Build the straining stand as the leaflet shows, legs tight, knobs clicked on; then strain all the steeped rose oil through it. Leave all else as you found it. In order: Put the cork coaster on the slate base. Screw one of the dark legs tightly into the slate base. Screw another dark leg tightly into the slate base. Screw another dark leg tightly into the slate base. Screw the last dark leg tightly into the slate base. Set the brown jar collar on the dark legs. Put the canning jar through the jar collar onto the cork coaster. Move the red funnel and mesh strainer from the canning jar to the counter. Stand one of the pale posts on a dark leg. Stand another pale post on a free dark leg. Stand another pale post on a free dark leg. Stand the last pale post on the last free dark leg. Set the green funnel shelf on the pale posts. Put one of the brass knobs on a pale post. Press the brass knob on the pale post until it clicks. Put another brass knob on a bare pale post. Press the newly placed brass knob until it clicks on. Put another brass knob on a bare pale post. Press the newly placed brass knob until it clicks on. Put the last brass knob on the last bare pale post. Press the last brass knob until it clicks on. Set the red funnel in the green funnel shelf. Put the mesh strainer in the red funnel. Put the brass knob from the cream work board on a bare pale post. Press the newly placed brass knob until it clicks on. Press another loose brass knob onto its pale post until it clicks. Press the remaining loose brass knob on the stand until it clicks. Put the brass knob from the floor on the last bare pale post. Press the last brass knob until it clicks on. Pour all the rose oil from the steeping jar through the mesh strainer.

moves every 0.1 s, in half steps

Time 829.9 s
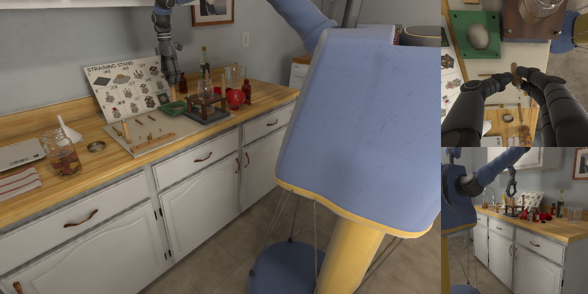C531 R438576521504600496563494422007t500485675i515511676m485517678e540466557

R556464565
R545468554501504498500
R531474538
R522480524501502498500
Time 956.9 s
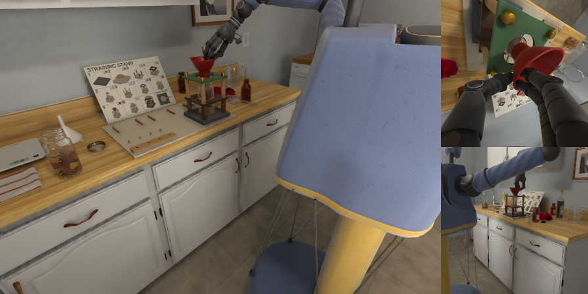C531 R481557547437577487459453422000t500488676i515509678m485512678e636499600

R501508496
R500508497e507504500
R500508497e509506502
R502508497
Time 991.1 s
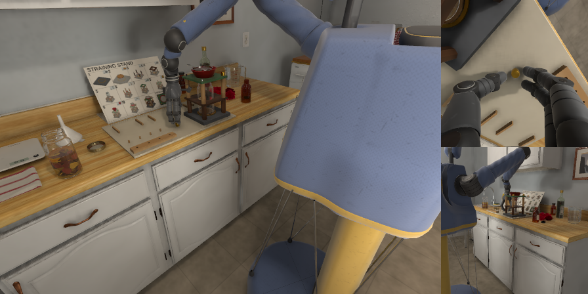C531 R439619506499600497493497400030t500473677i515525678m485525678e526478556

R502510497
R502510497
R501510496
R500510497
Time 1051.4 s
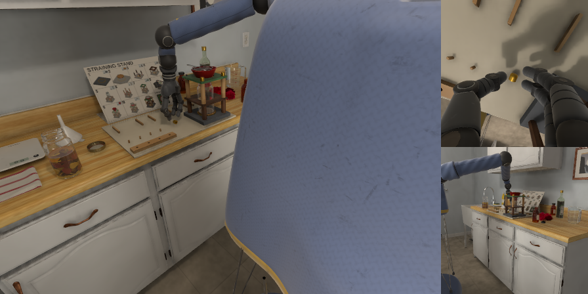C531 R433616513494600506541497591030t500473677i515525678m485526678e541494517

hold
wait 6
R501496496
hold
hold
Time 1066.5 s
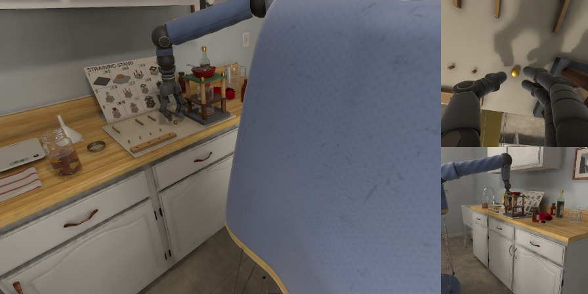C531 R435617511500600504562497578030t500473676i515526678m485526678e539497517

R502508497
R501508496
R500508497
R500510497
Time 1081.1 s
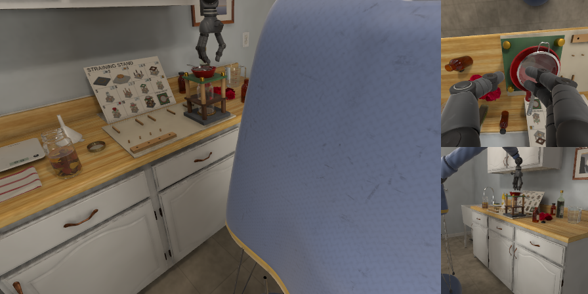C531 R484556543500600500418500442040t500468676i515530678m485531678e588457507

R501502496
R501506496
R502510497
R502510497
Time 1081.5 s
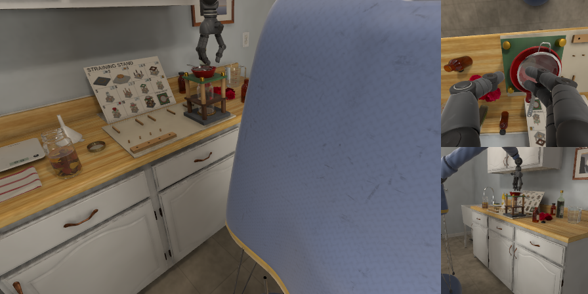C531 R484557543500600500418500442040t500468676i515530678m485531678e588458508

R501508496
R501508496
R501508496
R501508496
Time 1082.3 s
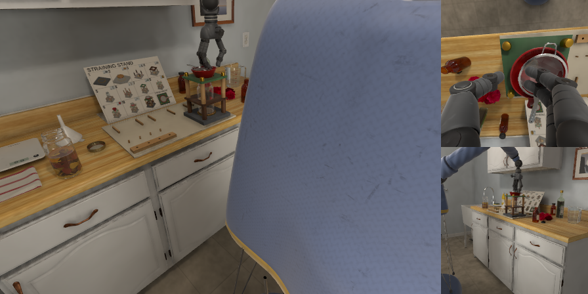C531 R484562543500600500418500442040t500468676i515530678m485531678e589460510

R504504498e500504503
R506500499e503504502
R509498502
R509498502
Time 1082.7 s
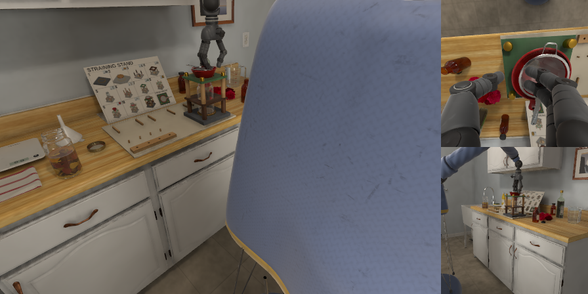C531 R485563543500600500418500442040t500468676i515531678m485531678e590460509

R508498503
R506496502
hold
R502496497
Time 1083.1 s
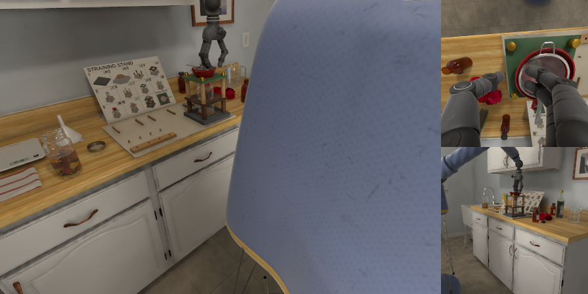C531 R486563544500600500418500442040t500468676i515530678m485531678e591461510

hold
hold
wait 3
R493478492
R484462485
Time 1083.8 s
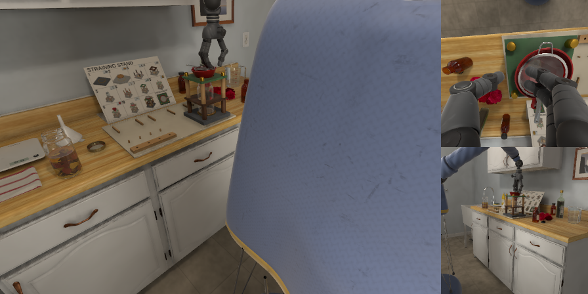C531 R486561544500600500418500442040t500468676i515530678m485531678e590460509

R458462469
R436474452500500500500e444486491
R419488441e432488491
R417496440e432494494
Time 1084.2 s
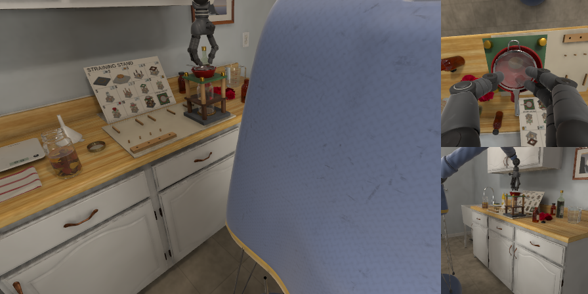C531 R472557534500600500418500442040t500468676i515530678m485531678e581456507

R431504448e441504498
R450512460e456510502
R471520476
R485522486
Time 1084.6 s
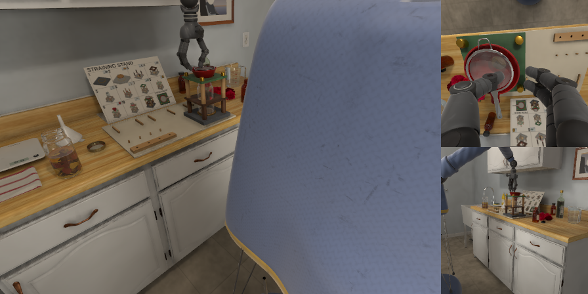C531 R463560527500600500418500442040t500468676i515530678m485531678e571456506

R490520490
R490514490
R492506491
R493500492
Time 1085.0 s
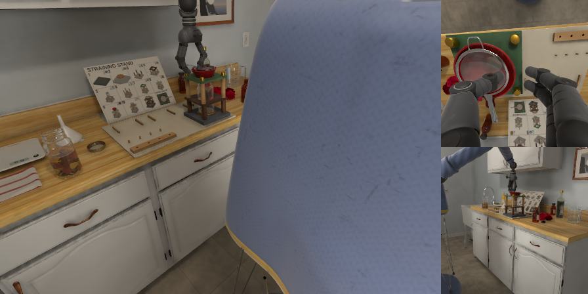C531 R461564526500600500418500442040t500468676i515530678m485531678e569458507

R495496494
R495496494
hold
hold
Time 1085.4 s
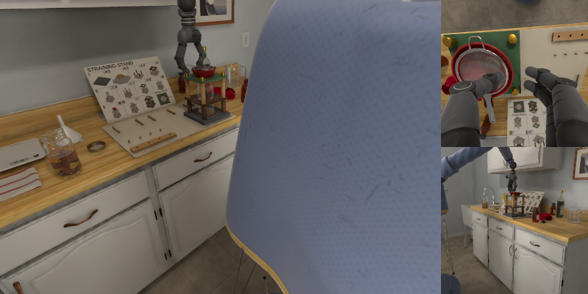C531 R460563526500600500418500442040t500468676i515530678m485531678e568458507

hold
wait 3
R502478497t500491500i500509500m500509500
R504462498t500483500i500517500m500517500
R500450493503498502500t500476500i500525500m500524500
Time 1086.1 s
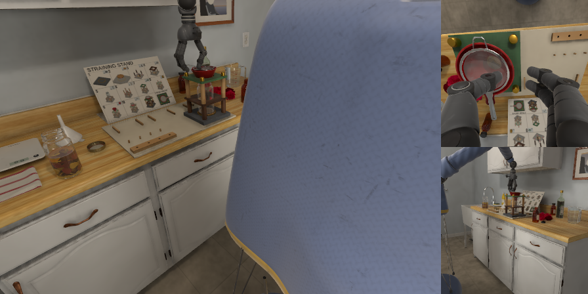C531 R461560526500600500418500442054t500461677i515537678m485537678e569457506

R493454482508492506500t500473500i500527500m500527500e510476487
R472464454518484513500t500472500i500528500m500528500e515478486
R450478427526476519500e517484490
R435498406529470524500e512496497
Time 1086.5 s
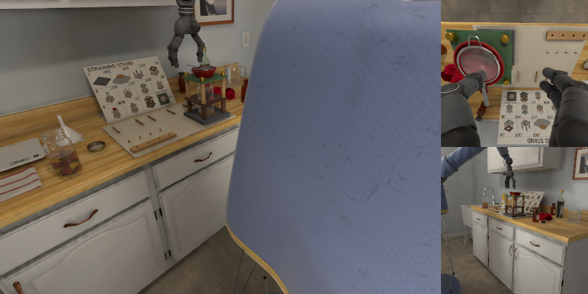C531 R455553518491599511425500434117t500429677i515569679m485569678e572452503

R427510400530468530500e508502503
R425524396528468533500e498512509
R424528398525470534500e489518512
R426534399522470534500e480528517
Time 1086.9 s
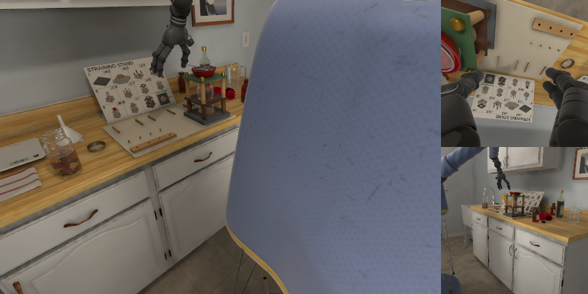C531 R440557498466591525441501419124t500426677i515572678m485572678e571452503

R427536400519470534500e471532518
R426540402516472532500e462538521
R426544402514472531500e450546520
R428548403513474530500e442554521
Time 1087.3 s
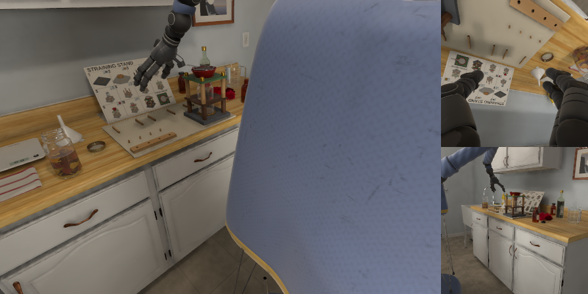C531 R424565479443577527458501409124t500426677i515572678m485572678e561457505

R429550404511476528500e433560522
R430552407507480528500e427566520
R430556407506480525500e421574518
R430558407506482525500e418580516
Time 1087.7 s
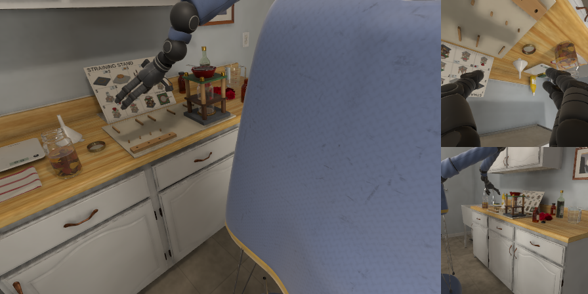C531 R409576459426564522472500404124t500425677i515572678m485572678e544468507

R430558407506484522500e415590513
R431560408504484521500e417592507
R432562411504486518500e418594503
R432564411502486517500e417596497
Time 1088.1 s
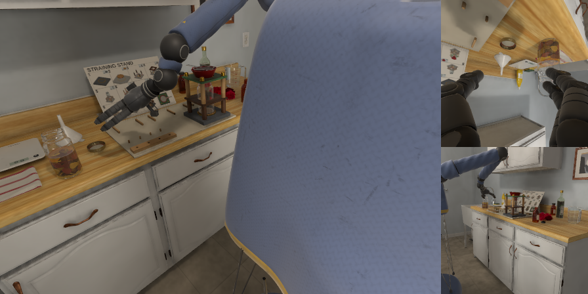C531 R394588441416552515482501402124t500425677i515572678m485572678e524483506

R433566409501488516500e419596491
R439562419502490514500e425590486
R444558425502492511500e432580481
R453548437500492510500e441562478
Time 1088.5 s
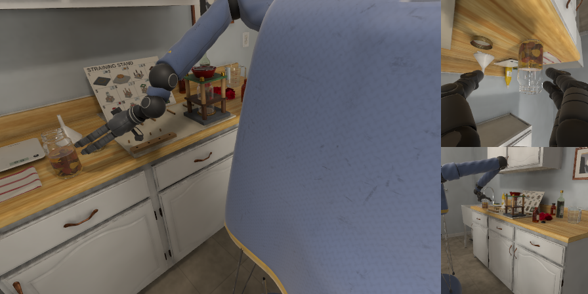C531 R381600424411545510489500401124t500425677i515572678m485572678e507500501

R461542448501494508500
R473530462501496506500
R480522473500496503500
R489508484
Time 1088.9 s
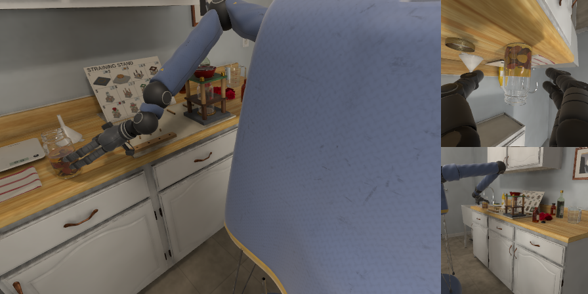C531 R375607415409541507492500400124t500425677i515572678m485572678e499507498

hold
R500500497
hold
hold
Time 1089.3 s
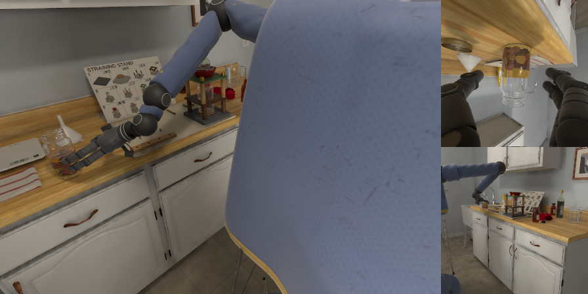C531 R375608415409541507493500400124t500425677i515572678m485572678e499508497

hold
hold
hold
R480506497t500509500i500493500m500491500e486504489
R458514496t500513500i500489500m500488500
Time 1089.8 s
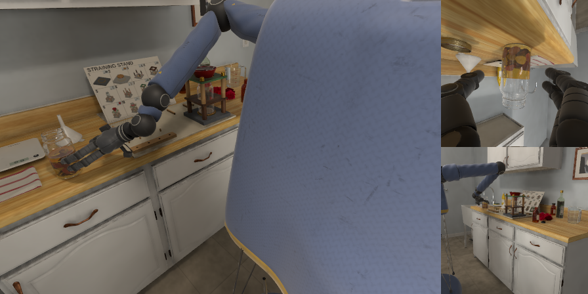C531 R373608415409541507493500400122t500427677i515571678m485571678e498508497

R439522494t500511500i500489500
R432526497t500501500i500499500m500499500
R437524500t500495500i500498500m500498500e466522475
R449520501t500498500i500498500
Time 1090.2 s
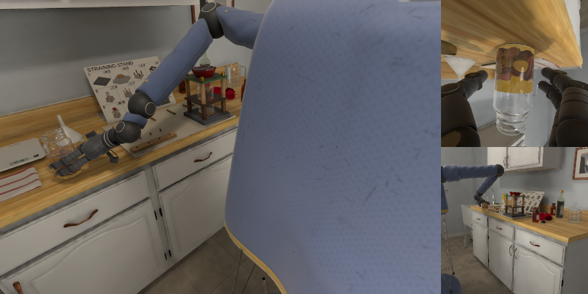C531 R359614415409541507493500400107t500433677i515563678m485562678e491513492

R464512501t500503500
R474508501t500504500i500499500m500498500
R487502500t500509500i500495500m500493500
R494500498t500502500i500499500m500498500
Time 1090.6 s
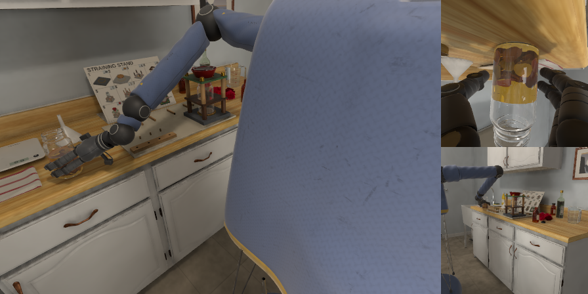C531 R354616415409541507493500400097t500439677i515559678m485558678e488515490

Rt500507500i500494500m500495500
Rt500498500i500502500m500503500
Rt500501500i500497500m500496500
Rt500502500i500496500m500495500
Rt500504500i500496500m500495500
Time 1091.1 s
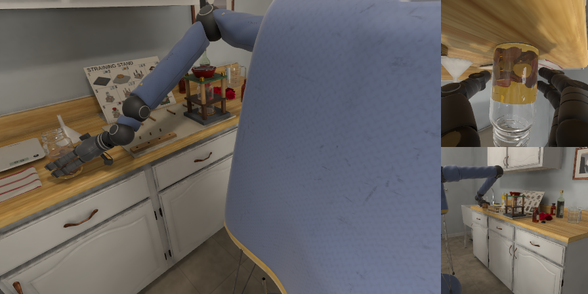C531 R354616415409541507493500400093t500441677i515557678m485555678e488515489

Rt500504500i500496500m500495500
Rt500503500i500495500m500495500
Rt500503500m500495500
Rt500504500i500495500m500495500
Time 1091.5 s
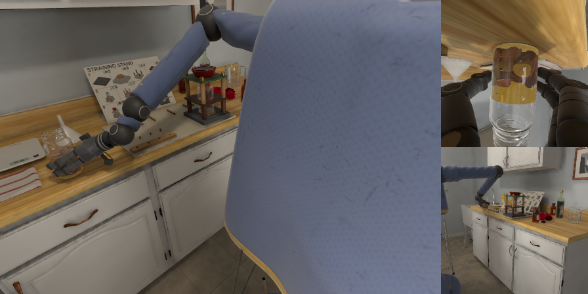C531 R354616415409541507493500400083t500445677i515552678m485549678e488515489

Rt500504500i500500499m500495500
Rt500504500i500501500m500501500
Rt500506500i500495500m500496500
Rt500520497i500484498m500485498
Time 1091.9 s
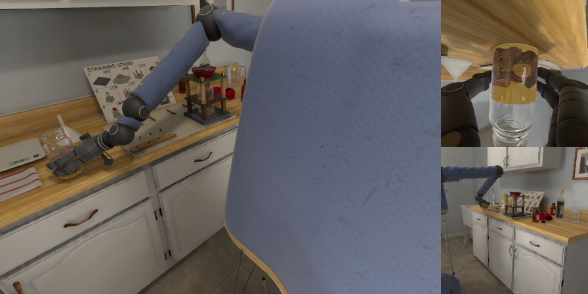C531 R354616415409541507493500400079t500448677i515551678m485548678e488515489

Rt500532493i500473496m500473495
Rt500536491i500471495m500470494
Rt500537490i500469494m500469493
hold
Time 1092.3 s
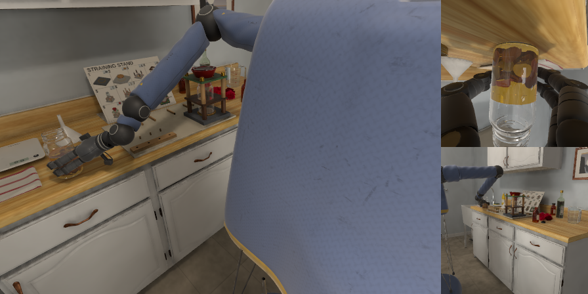C531 R354616415409541507493500400075t500450676i515549678m485547678e488515489

hold
R501478496
R502460497e509478504
R509442504e519468512
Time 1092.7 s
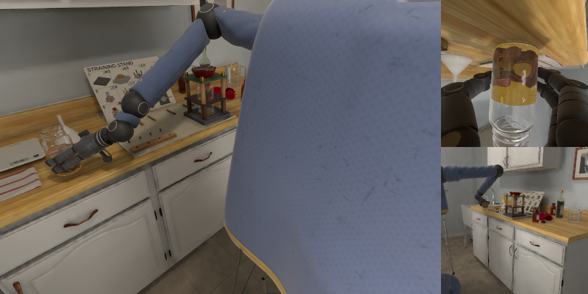C531 R354612415409541506493500400075t500450676i515549678m485547678e489514490

R521434516e532464521
R536426535e550454533
R550422550e569448545
R560424563e583446550
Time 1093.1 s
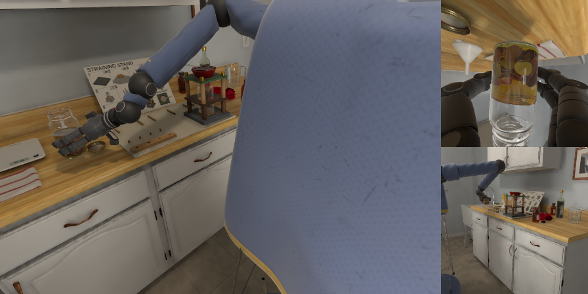C531 R362598424409541507493500400075t500450676i515549678m485547678e499504496

R564428568e590448550
R565436569e595456549
R566438572e601456546
R567442573e606462545
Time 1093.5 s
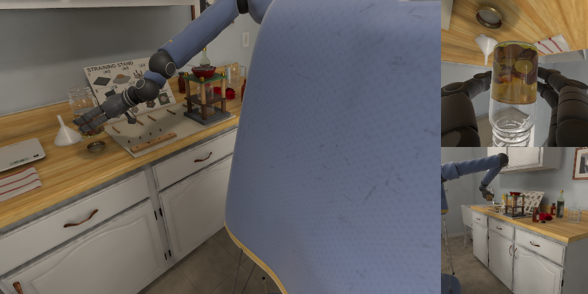C531 R376585439409541507493500400075t500450676i515549678m485547678e518493506

R567444573e610468543
R568446576e613474540
R568446576e618476536
R568448576e620482533
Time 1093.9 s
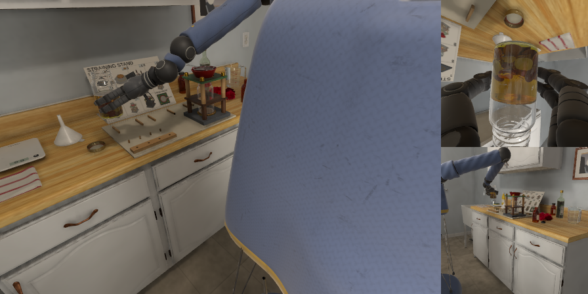C531 R388576453409541507493500400075t500450676i515549678m485547678e542486515

R568450576e621486529
R568452576e622490524
R568452576e623494520
R569452577e622500514
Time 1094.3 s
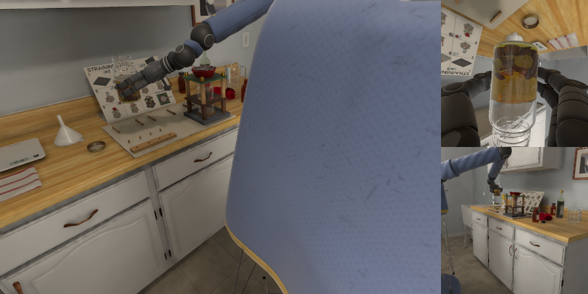C531 R404566472409541507493500400075t500450676i515549678m485547678e567483520

R569452577e624502511
R571454576e624504506
R569454577e620508500
R569454577500500500500e618512496
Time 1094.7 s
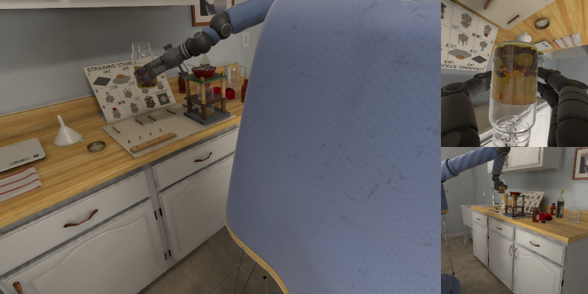C531 R419557489409541506493500400075t500450676i515549678m485547678e592483521

R568454579e618536499
R569458577e617554501
R571460579500500500500e608548493
R571460579e601534486
